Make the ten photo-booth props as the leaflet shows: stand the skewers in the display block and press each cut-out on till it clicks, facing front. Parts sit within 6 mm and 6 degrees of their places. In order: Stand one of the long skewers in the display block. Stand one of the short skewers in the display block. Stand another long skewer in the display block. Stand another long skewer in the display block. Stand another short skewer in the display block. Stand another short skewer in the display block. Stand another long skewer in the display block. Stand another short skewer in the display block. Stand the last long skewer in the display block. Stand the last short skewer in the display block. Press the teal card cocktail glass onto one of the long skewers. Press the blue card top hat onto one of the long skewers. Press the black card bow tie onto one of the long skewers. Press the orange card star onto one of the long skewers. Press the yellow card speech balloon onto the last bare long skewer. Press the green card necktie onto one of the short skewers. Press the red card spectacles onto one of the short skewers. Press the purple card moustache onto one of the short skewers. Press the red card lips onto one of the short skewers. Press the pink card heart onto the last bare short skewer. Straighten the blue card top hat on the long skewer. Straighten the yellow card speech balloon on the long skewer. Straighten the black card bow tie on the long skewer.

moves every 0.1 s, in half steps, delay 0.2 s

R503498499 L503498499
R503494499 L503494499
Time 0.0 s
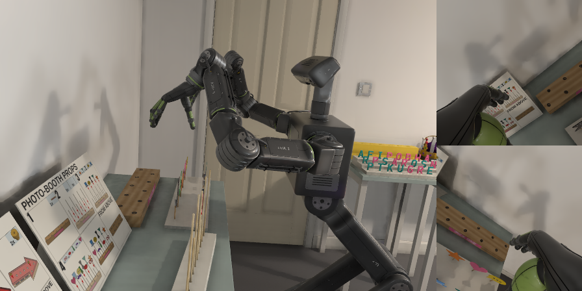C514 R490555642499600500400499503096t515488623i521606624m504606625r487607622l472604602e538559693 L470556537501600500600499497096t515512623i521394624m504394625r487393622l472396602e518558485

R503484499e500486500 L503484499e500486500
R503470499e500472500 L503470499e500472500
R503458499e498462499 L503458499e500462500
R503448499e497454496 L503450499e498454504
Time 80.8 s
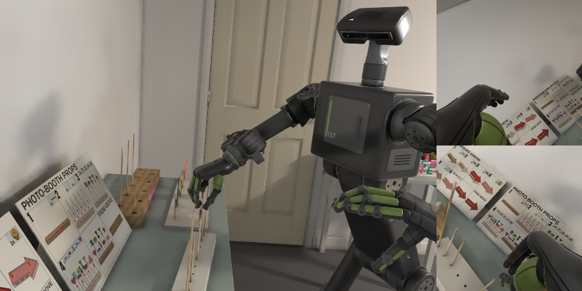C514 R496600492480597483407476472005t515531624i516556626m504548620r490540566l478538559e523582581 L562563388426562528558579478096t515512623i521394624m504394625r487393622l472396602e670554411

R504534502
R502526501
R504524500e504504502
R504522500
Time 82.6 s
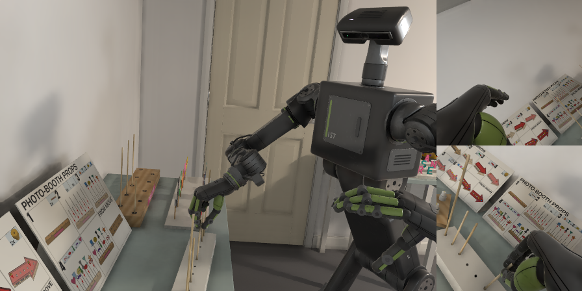C514 R498614491480597483407476472000t516539623i516556626m504548620r490540566l478538559e527587583 L562563388426562528558579478096t515512623i521394624m504394625r487393622l472396602e670554411

Rt500502500
hold
hold
R500484500
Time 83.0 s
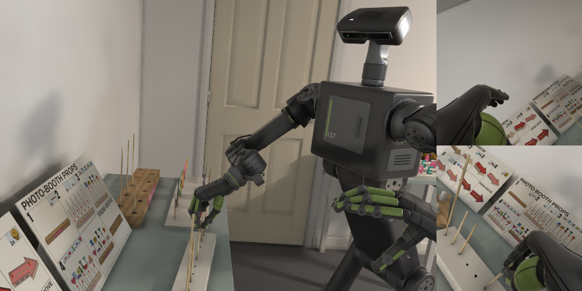C514 R498614491480597483407476472000t516541623i516557626m504548620r490540566l478538559e527587583 L562563388426562528558579478096t515512623i521394624m504394625r487393622l472396602e670554411

R496470500
R486456504
R475450514
R456458540
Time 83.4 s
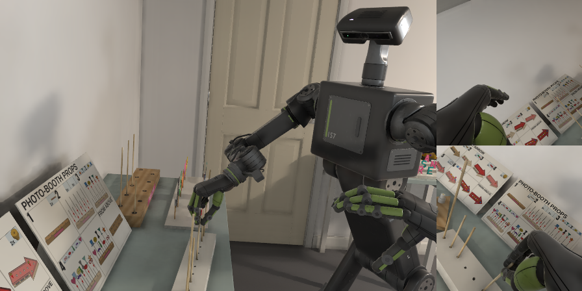C514 R497610491481597483407476472000t516541623i516557626m504548620r490540566l478538559e526586582 L562563388426562528558579478096t515512623i521394624m504394625r487393622l472396602e670554411

R441470568e484468564
R437478584e490464581
R441482589498500499500e500466584
R446484591e507466583
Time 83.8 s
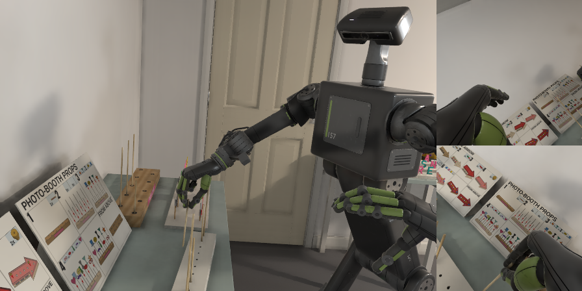C514 R486602501480597483407476472000t516541623i516557626m504548620r490540566l478538559e523580590 L562563388426562528558579478096t515512623i521394624m504394625r487393622l472396602e670554411

R448486592e510464583
R448484592e515460578
R449486595e520458577
R451486596e523454571
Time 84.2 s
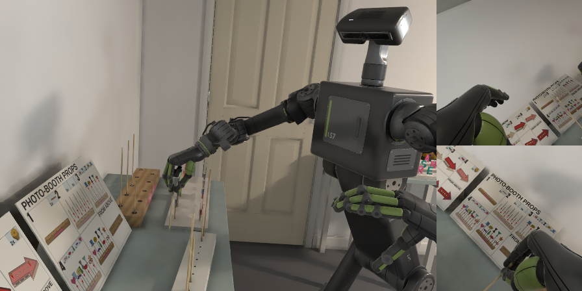C514 R474599520481597483407476472000t516541623i516557626m504548620r490540566l478538559e524572608 L562563389426562528558579478096t515512623i521394624m504394625r487393622l472396602e670554411

R452488597
R452486597
R452488597
R452486597
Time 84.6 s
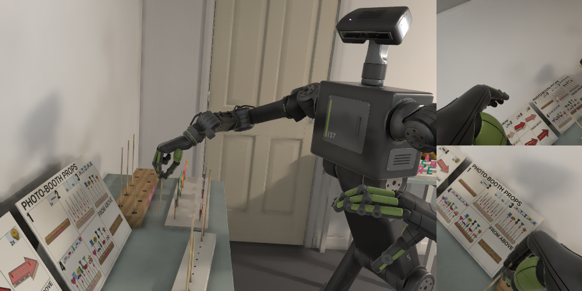C514 R463596541481597483407476472000t516541623i516557626m504548620r490540566l478538559e529563624 L562563389426562528558579478096t515512623i521394624m504394625r487393622l472396602e670554411

R455488596498500499500
R456486599
R458488600
R460488599499502502500
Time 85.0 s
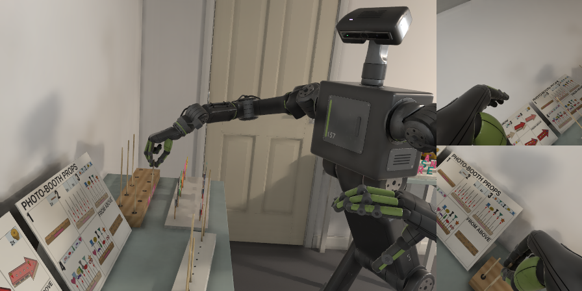C514 R452594562481597482407477472000t516541623i516557626m504548620r490540566l478538559e535553635 L562563389426562528558579478096t515512623i521394624m504394625r487393622l472396602e670554411

R460488599
R462488600
R465488599
R472488594
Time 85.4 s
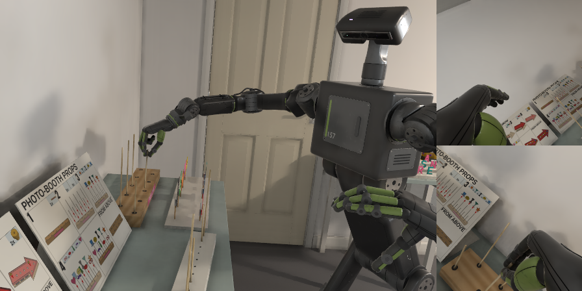C514 R443592584481596482407476473000t516541623i516557626m504548620r490540566l478538559e539546640 L562563389426562528558579478096t515512623i521394624m504394625r487393622l472396602e670554411

R482490584
R495492563500500500500
R504494543
R505496521
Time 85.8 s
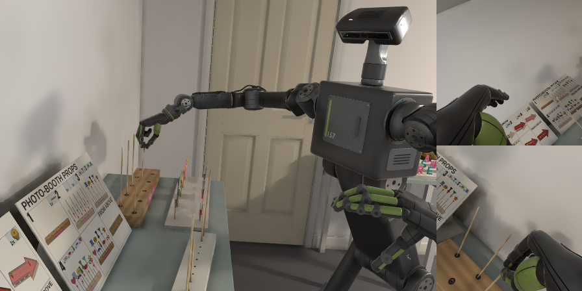C514 R437590603481596481407476473000t516541623i516557626m504548620r490540566l478538559e541543642 L561563389427562528558579478096t515512623i521394624m504394625r487393622l472396602e670554411

hold
hold
hold
hold
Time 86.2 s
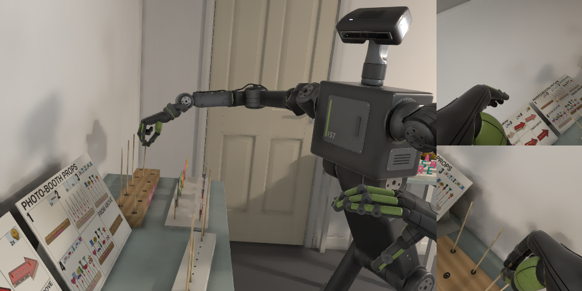C514 R438589607480596481407476473000t516541623i516557626m504548620r490540566l478538559e542542643 L562563389426562528558579478096t515512623i521394624m504394625r487393622l472396602e670554411

R504498497
hold
R503498499
hold
hold
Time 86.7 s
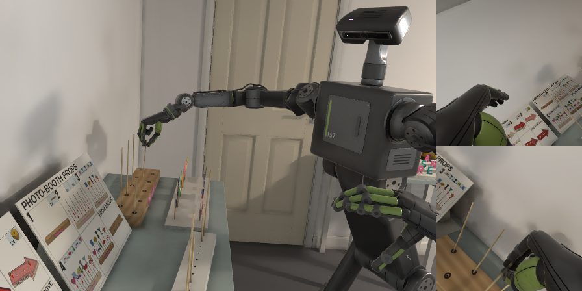C514 R438590606481596481407476473000t516541623i516557626m504548620r490540566l478538559e542542643 L561563389427562528558579478096t515512623i521394624m504394625r487393622l472396602e670554411

R504516500497500494500
R504534500496500491500
R502544501497500494500
R502546501497500496500
R504544502
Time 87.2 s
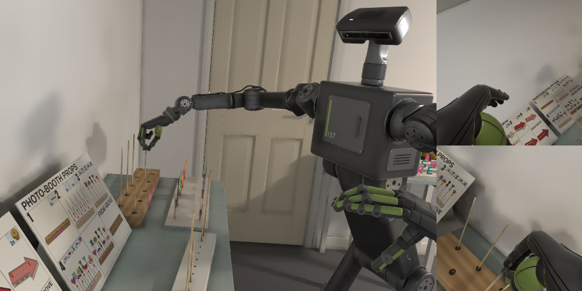C514 R438595606485597480406479473000t516541623i516557626m504548620r490540566l478538559e541544642 L562563389426562528558579478096t515512623i521394624m504394625r487393622l472396602e670554411

R503540499
R502536501
R502532501
R502530501e494508494
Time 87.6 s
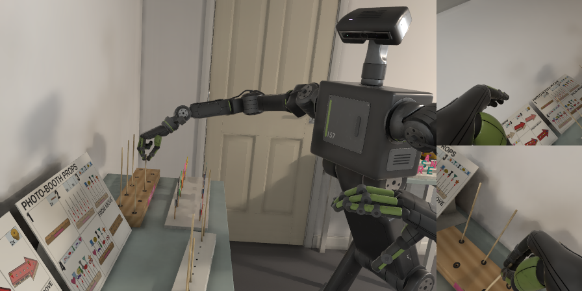C514 R438605606486597479406480474000t516541623i516557626m504548620r490540566l478538559e540548641 L561563389427562528558579478096t515512623i521394624m504394625r487393622l472396602e670554411

R502526501
R502514501
hold
hold
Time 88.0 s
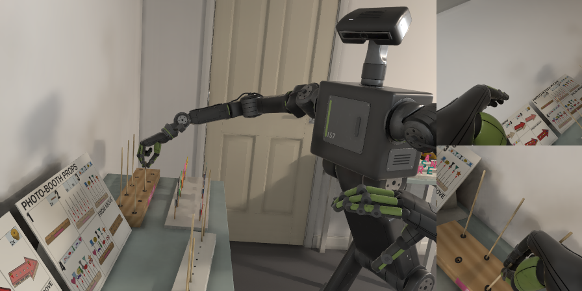C514 R438611606486597479406480474000t516541623i516557626m504548620r490540566l478538559e539550639 L561563389426562528558579478096t515512623i521394624m504394625r487393622l472396602e670554411

hold
hold
hold
R502496501
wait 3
Rt501499499i500501500
Ri500501500
Ri500499500
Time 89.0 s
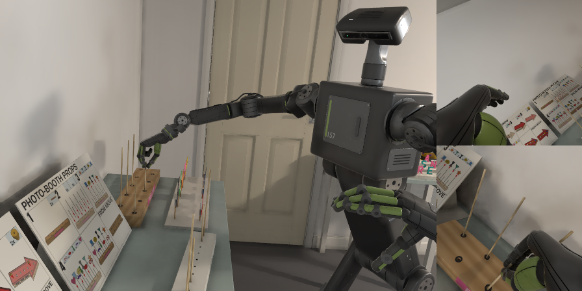C514 R438611606486597479406480474000t516541623i516557626m504548620r490540566l478538559e539551639 L561563389427562528558579478096t515512623i521394624m504394625r487393622l472396602e670554411

Rt500497500
Rt499496501i500499500
hold
hold
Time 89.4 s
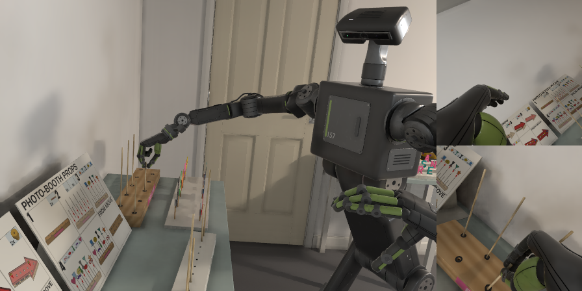C514 R438611606486597479406480474000t516539622i516557626m504548620r490540566l478538559e539551639 L561563389427562528558579478096t515512623i521394624m504394625r487393622l472396602e670554411

Rt499498501i500501500
Rt499497501
hold
Rt500497501
hold
R502494501t500498500
R502478501
R504460497
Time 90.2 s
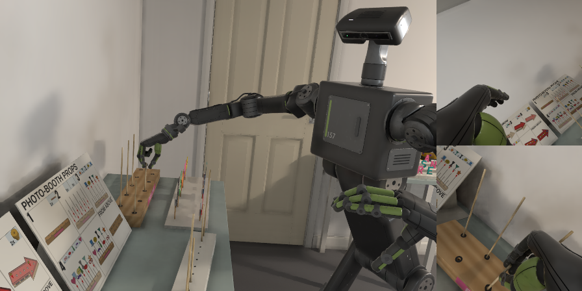C514 R438611606486597479406480474005t515532624i516557626m504548620r490540566l478538559e539551639 L561563389427562528558579478096t515512623i521394624m504394625r487393622l472396602e670554411

R509452482
R518454462
R529466434
R538482409
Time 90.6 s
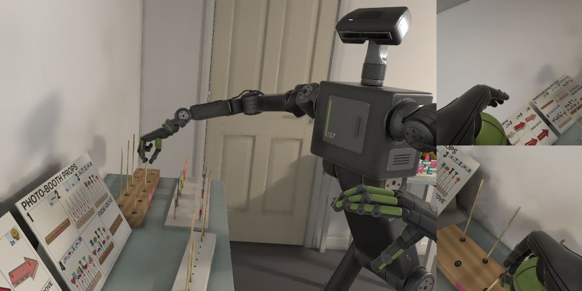C514 R439605605486597479406480474006t515531624i516557626m504548620r490540566l478538559e540547641 L561563389427562528558578478096t515512623i521394624m504394625r487393622l472396602e670554411

R541490399502500501500
R541490399
R541492399
R540492401499500502500
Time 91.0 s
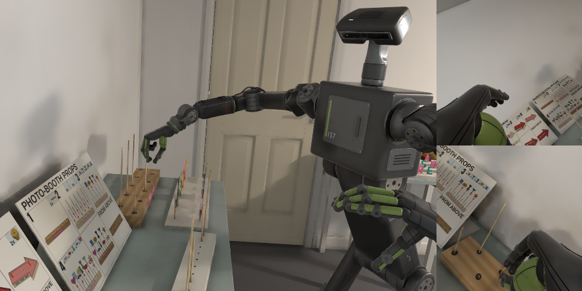C514 R445600589486597479406480473006t515531624i516557626m504548620r490540566l478538559e541545642 L562563389426562528558579478096t515512623i521394624m504394625r487393622l472396602e670554411

R541494402
R542494400502500501500
R541494399
R541494399e466542452
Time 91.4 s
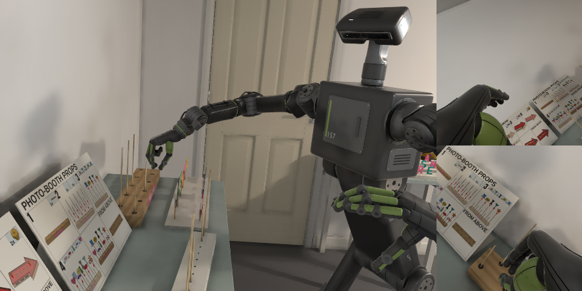C514 R455598564484597480406479473006t515531624i516557626m504548620r490540566l478538559e537551638 L561563389427562528558579478096t515512623i521394624m504394625r487393622l472396602e670554411

R541496399e464540444
R542496400501498503500
R542496400
R541494402
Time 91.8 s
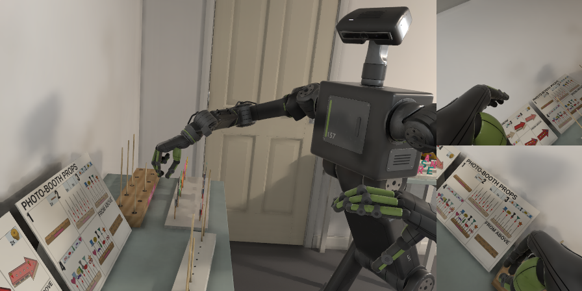C514 R463598545484597481406479473006t515531624i516557626m504548620r490540566l478538559e530560627 L561563389427562528558578478096t515512623i521394624m504394625r487393622l472396602e670554411

R541496402502500501500
R541496402
R540496401e474524404
R540496401502500501500e478518402
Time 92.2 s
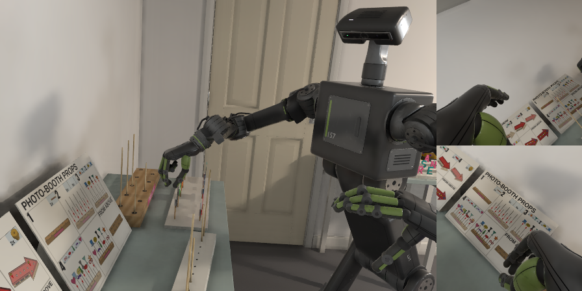C514 R473597520483597481406478473006t515531624i516557626m504548620r490540566l478538559e523570610 L562563389426562528558579478096t515512623i521394624m504394625r487393622l472396602e670554411

R541496402e486518399
R541496402e493514399
R540496404501500503500e499508397
R540496404e505504398
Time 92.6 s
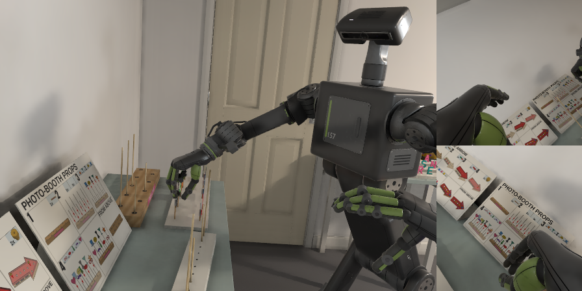C514 R482596497483597483406478472006t515531624i516557626m504548620r490540566l478538559e519575588 L562563388426562528558579478096t515512623i521394624m504394625r487393622l472396602e670554411

R538496409e508500404
R535494419
R526496443
R517496464499500502500
